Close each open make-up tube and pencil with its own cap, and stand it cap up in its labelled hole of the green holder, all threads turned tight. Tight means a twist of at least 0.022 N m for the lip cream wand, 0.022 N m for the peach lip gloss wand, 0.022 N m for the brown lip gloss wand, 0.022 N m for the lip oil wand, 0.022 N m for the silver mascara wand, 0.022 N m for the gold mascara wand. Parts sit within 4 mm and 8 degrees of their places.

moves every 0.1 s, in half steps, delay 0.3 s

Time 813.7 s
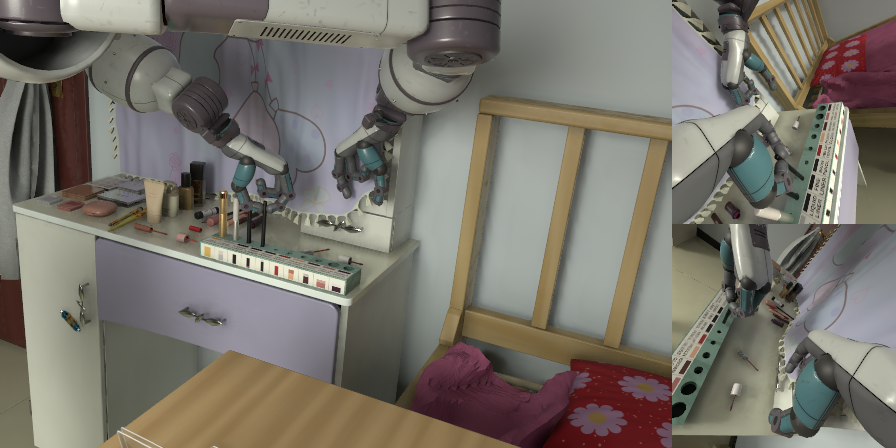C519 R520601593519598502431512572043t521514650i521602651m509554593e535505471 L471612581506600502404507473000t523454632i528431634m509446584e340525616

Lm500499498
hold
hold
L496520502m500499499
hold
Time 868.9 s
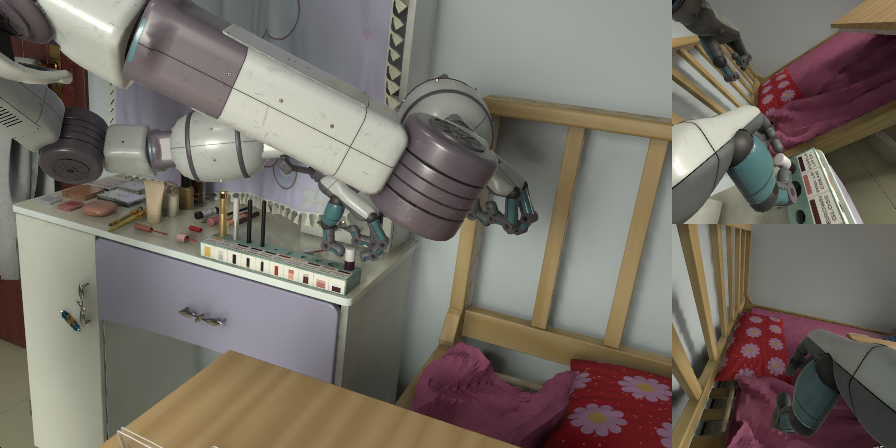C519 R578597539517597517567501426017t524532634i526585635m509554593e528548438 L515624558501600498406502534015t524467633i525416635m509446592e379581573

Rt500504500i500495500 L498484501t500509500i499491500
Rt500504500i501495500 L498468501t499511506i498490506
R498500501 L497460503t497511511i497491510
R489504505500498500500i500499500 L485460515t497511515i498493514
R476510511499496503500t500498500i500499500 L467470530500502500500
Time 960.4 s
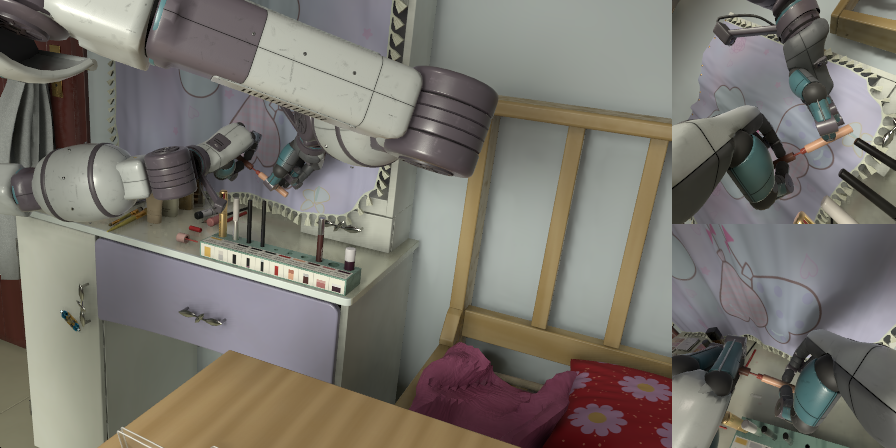C519 R474602595443581514546516587000t524544633i527569635m509556579e532536456 L457592605513549586449578463000t524457632i527430634m509444579e322603564

L507504497
hold
L502500499t500493497
hold
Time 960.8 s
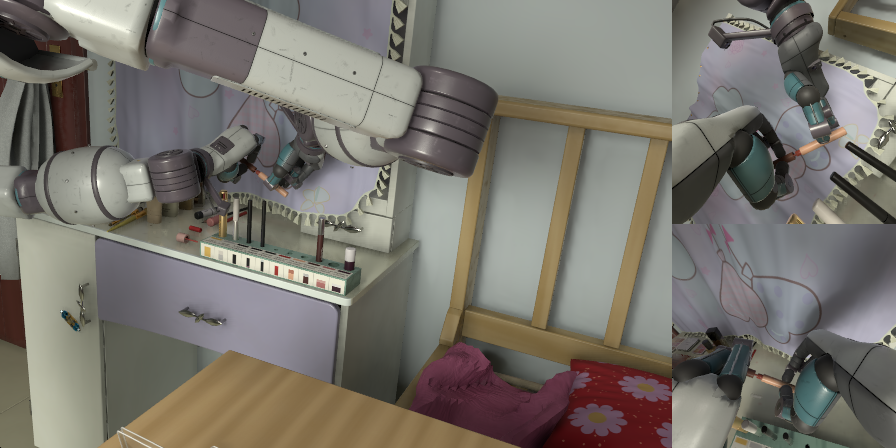C519 R474602595443581514546516587000t524544633i527569635m509556579e532536456 L458593604513549586449578463000t524457632i527430634m509444579e324603563

hold
hold
L501498497501500502500
L503498497502502505500
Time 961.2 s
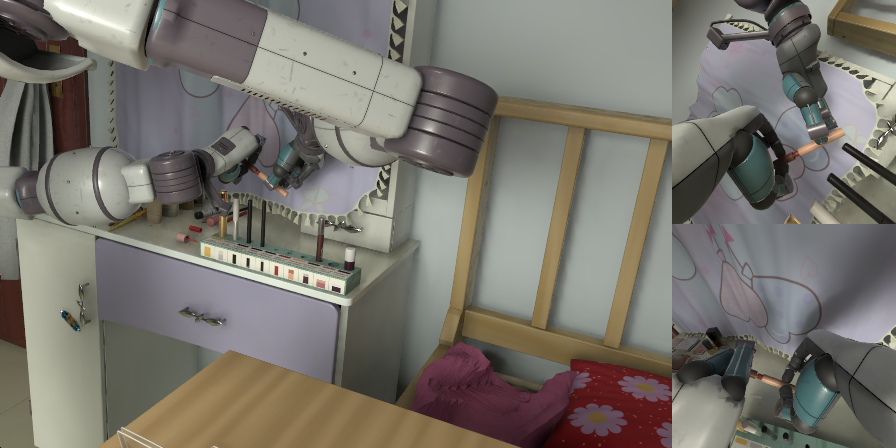C519 R474602595443581514546516587000t524544633i527569635m509556579e532536456 L459593604513549586449578463000t524457632i527430634m509444579e325603563

L505496498503502507500
L504498498503500507500
L504500498502500505500
hold
L500502500
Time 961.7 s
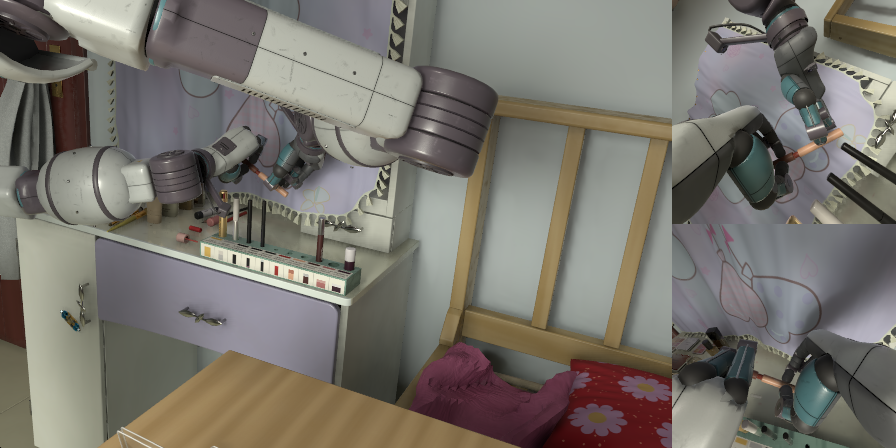C519 R474602595443581514546516587000t524544633i527569635m509556579e532536456 L459593603512549587447577464000t524457632i527430634m509444579e325603563

L498504501
L496506502
L497506503
L500506504
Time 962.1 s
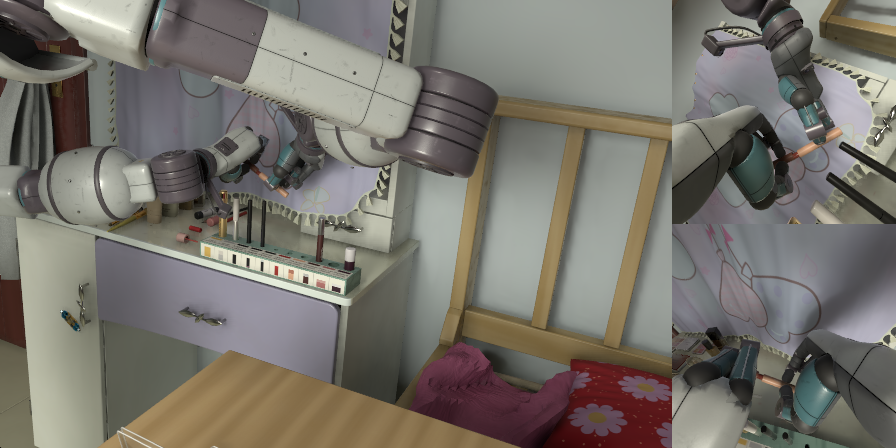C519 R475602595443581514546516587000t524544633i527569635m509556579e532536456 L460593603511548587445576465000t524456632i527429634m509444579e325603563

L501504506
L502502505
L501500502
L498500495
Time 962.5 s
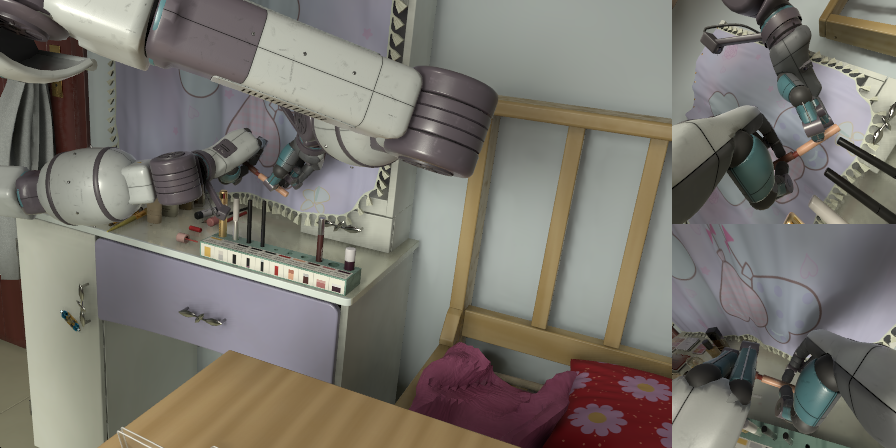C519 R474602595443581514546516587000t524544633i527569635m509556579e532536456 L459594604511548587445576465000t524456632i527429634m509444579e325603563

L494502487
L495500489
hold
L501498502498500496500
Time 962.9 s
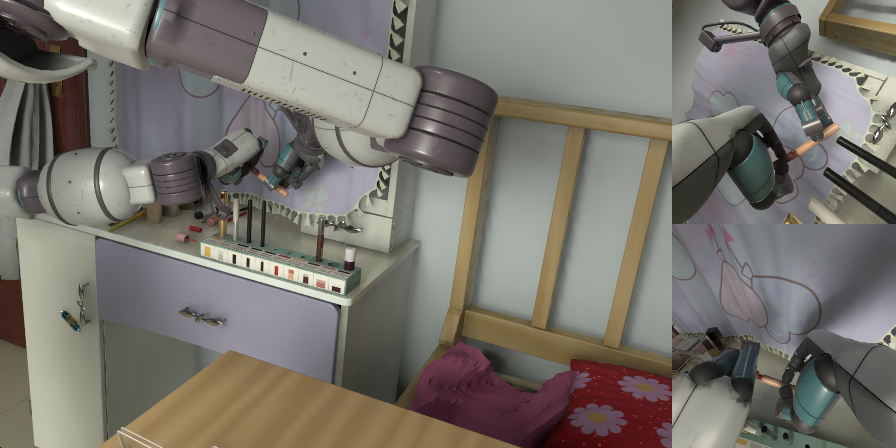C519 R474602595443581514546516587000t524544633i527569635m509556579e532536456 L459594604511548587445576465000t524456632i527429634m509444579e325603563

L502500505495500493500
L504500505494500492500
L503498501496500491500
hold
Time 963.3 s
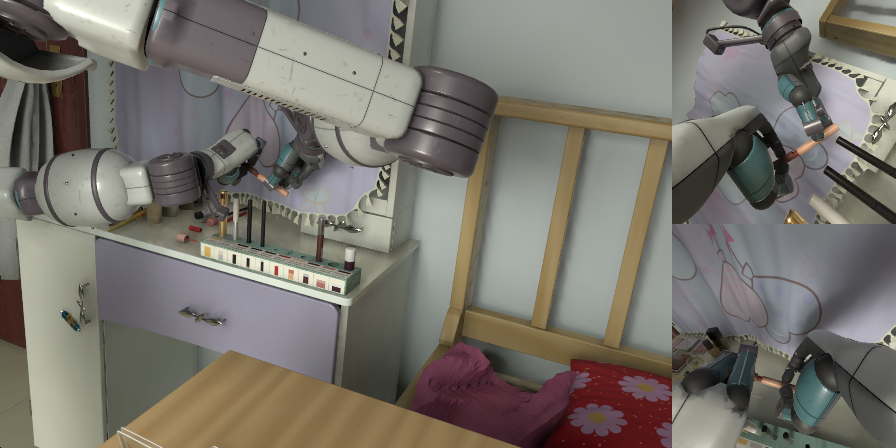C519 R474602595443581514546516588000t523544633i527569635m509556579e532536456 L459594603512548587446576465000t524456632i527429634m509444579e324603562

hold
L500500500499500498500
hold
hold
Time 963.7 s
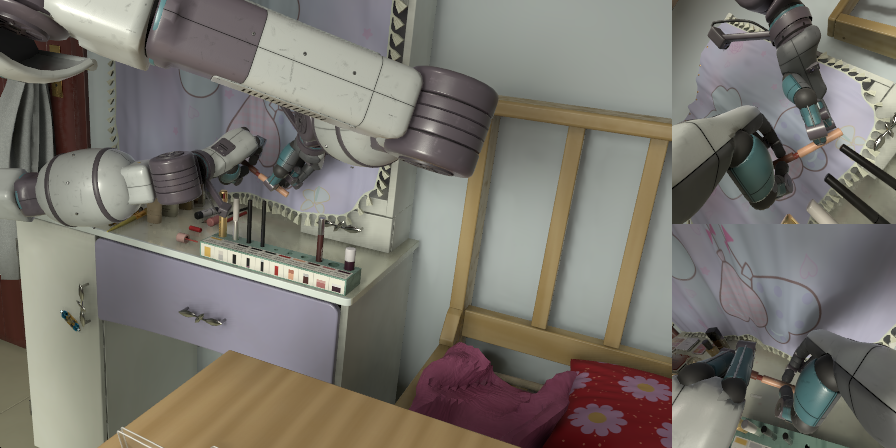C519 R475602595443581514546516587000t524544633i527569635m509556579e532536456 L459594603514550585450578462000t524456632i527429635m509444579e324604561

L502498499502500504500
Rt502507498 L502498499502498505500
L502498499503498507500
L500502500506500508500
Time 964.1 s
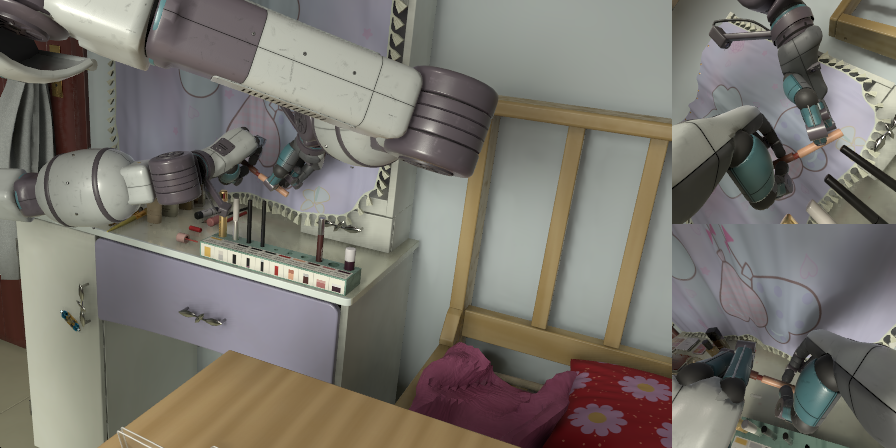C519 R474602595443581514546516587000t524544633i527569635m509556579e532536456 L459594603515550585451578462000t524456632i527429635m509444579e324604561

L500502500505500507500
L498504501
L498504501
L498506501
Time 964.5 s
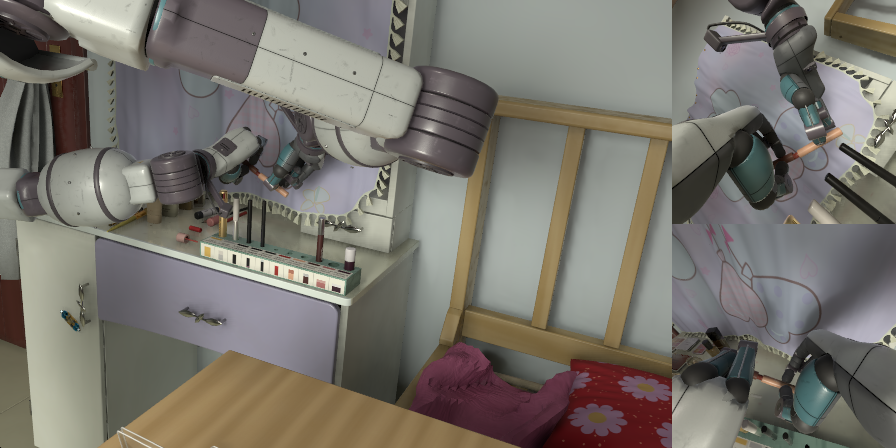C519 R474602595443581514546516587000t524544633i527569635m509556579e532536456 L459593603512549586448577463000t524456632i527429635m509444579e325604562

hold
L498504496
L498502495
L498502495
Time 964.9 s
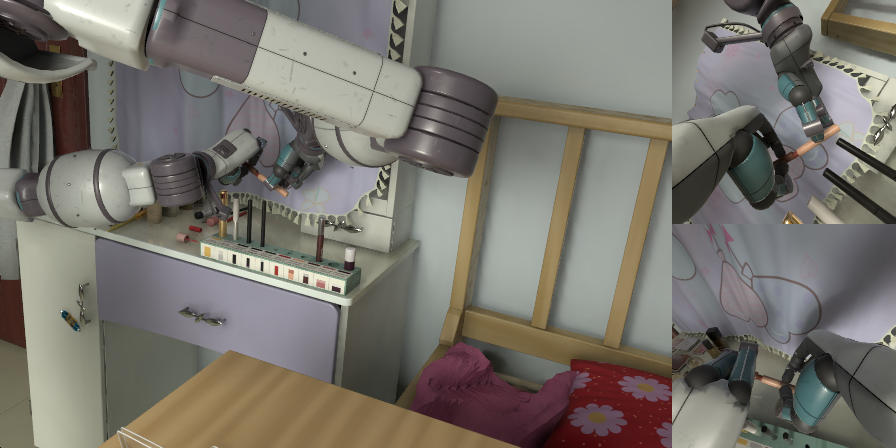C519 R474602595443581514546516587000t524544633i527569635m509556579e532536456 L459594603511548587447577464000t524456632i527429635m509444579e325604562

L501500502
L504500509
R500500500 L508498512
hold
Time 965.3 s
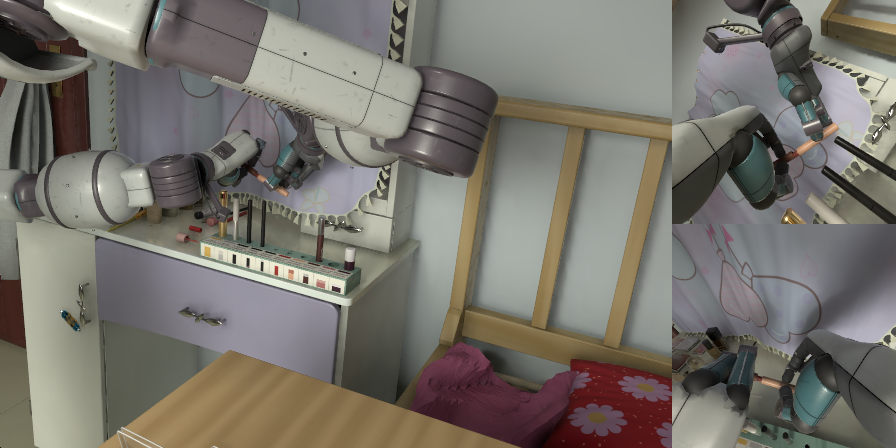C519 R474602595443581514546516588000t524544634i527569635m509556579e532536456 L459594603511548587447577464000t524456632i527429635m509444579e324604561

L500498500499500498500
L498498495498500496500
L498498495496500495500
L500496496495502493500
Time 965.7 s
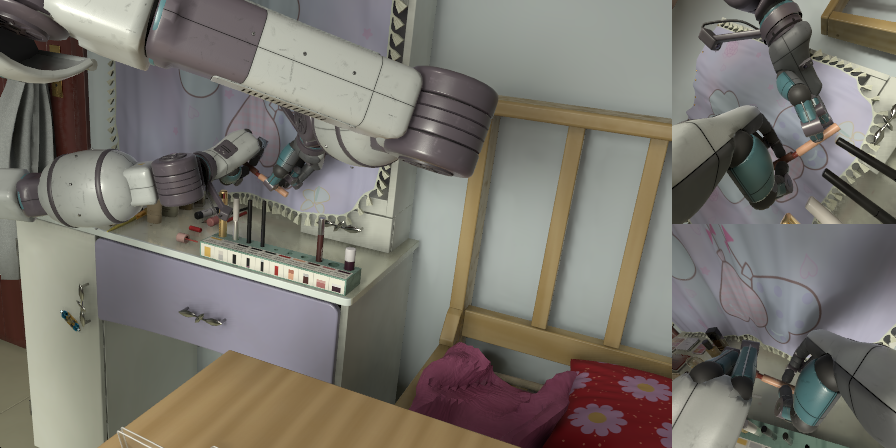C519 R475602595443581514546516587000t524544633i527569635m509556579e532536456 L460594604511548587447577464000t524456632i527429635m509444579e325604562

L501496497497502493500
hold
hold
L498498501
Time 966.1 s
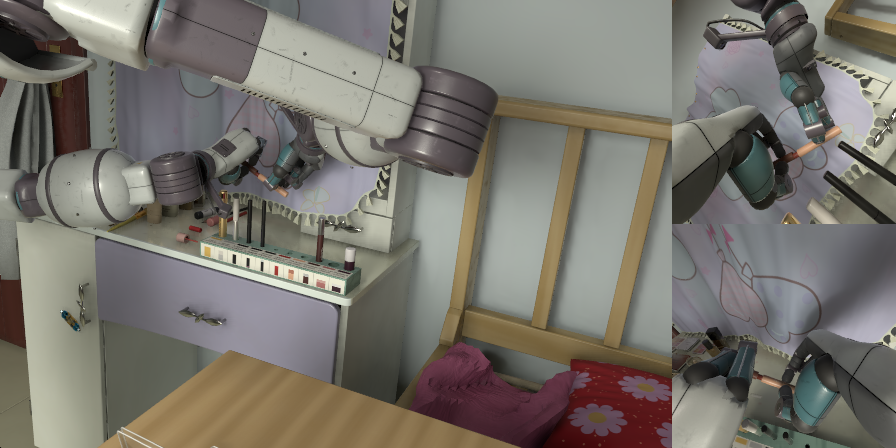C519 R474602595443581514546516588000t524544633i527569635m509556579e532536456 L459594603513550586449577463000t524456632i527429635m509444579e325604561

L496498502
L496498502
L496498502
hold
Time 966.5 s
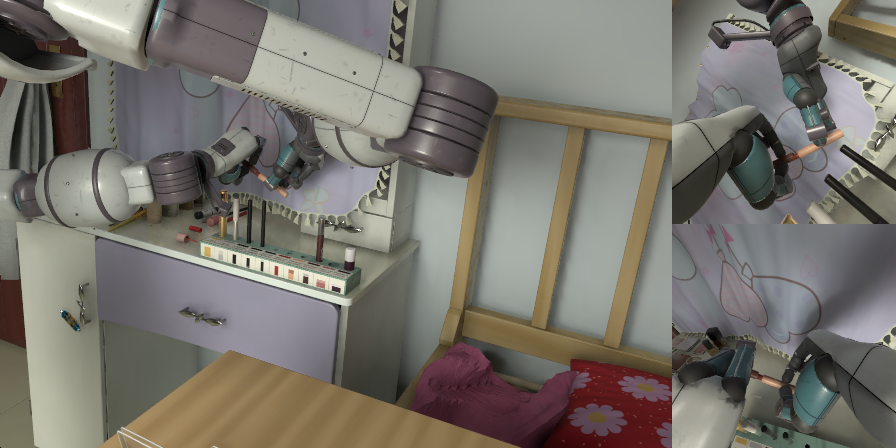C519 R474602595443581514546516588000t524544634i527569635m509556579e532536456 L459593603515550585450578463000t524456632i527429635m509444579e324605561

hold
hold
L498502501498498495500
L497504499494498487500
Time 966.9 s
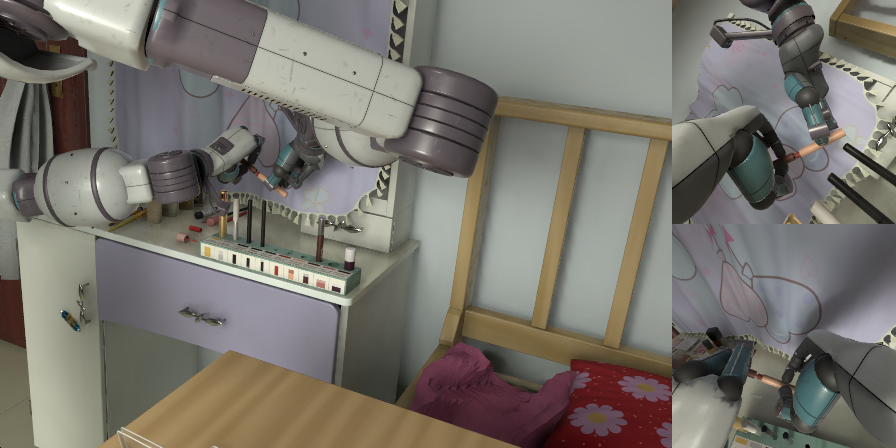C519 R474602595443581514546516588000t524544634i527569635m509556579e532536456 L459593604515550585450578463000t524456632i527429635m509444579e324604561

L498506496494496485500
L499506494498494490500
L502504495502494495500
hold
L503500501
